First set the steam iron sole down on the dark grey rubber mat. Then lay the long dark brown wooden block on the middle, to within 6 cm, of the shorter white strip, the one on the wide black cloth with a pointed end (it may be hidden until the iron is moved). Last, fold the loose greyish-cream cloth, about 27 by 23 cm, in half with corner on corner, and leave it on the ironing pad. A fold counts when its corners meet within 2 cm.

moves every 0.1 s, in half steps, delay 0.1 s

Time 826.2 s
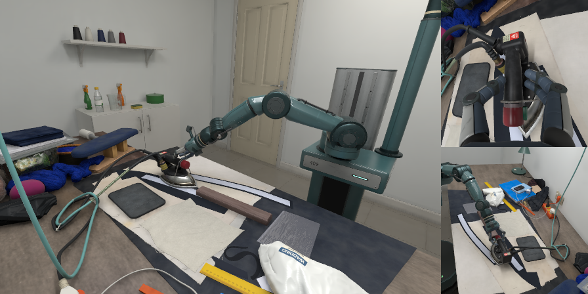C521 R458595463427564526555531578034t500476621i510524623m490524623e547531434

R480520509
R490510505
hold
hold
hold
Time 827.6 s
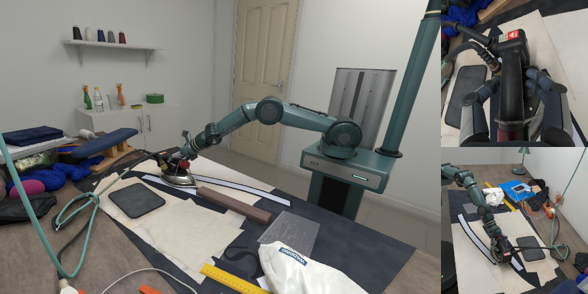C521 R454600465427564526555531578036t500473623i510524623m490524623e543536435

Ri500494500m500494500
Ri500494500m500494500
Ri500494500m500494500
Ri500494500m500494500
Ri500499500m500494500
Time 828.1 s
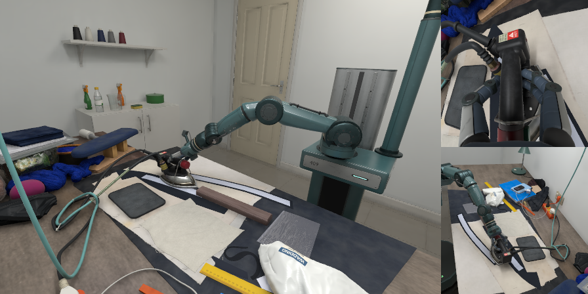C521 R454600465427564526555531578029t500473623i510517624m490516623e543536435

Ri500500499m500494500
Rm500494500
Rt500508498i500491497m500495497
Rt500521493i500482493m500486493
Rt500532486i500474488m500478487
Rt500533484i500473487m500476486
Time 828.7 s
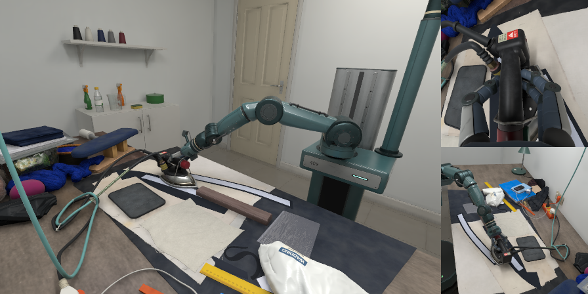C521 R454600465427564526555531578024t500474622i510515623m490510623e543536435

R503488499
R503474499i500472487m500477487
R499452495
R492426486501496503500i500472487
R481426465500492504500
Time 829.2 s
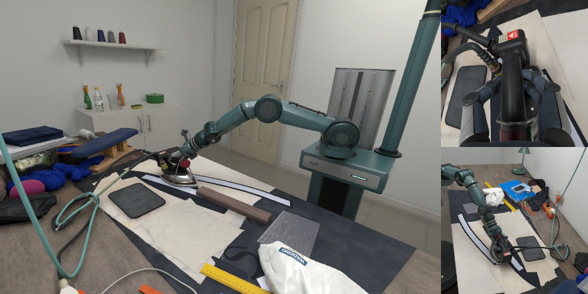C521 R453598465429565526556530577022t500477621i510516624m490511624e543533435

R471442445499490502500
R460464431499488502500
R455478428499486502500
R455488428499486502500
R456488431498486503500
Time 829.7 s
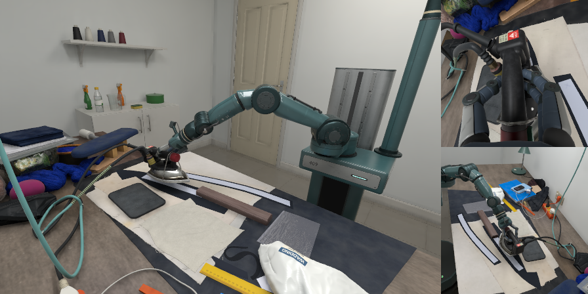C521 R443588450426565520548530582022t500478621i510517624m490511624e537526431

R457488429499486502500e463512491
R457488429501486503500e461516495
R461498434501484503500e464532497
R468516441499486502500
R481530458499490502500
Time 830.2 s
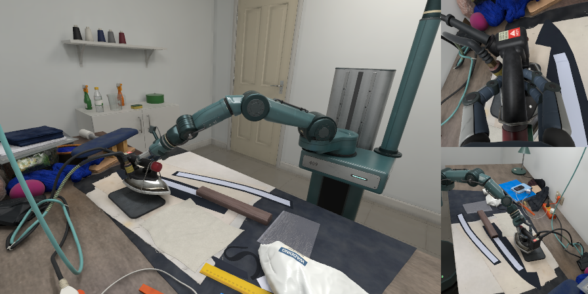C521 R429588431424564511538530587022t500478621i510517624m490512624e528533429

R495534481
R505526496
R507516500
R508510498
R509508501
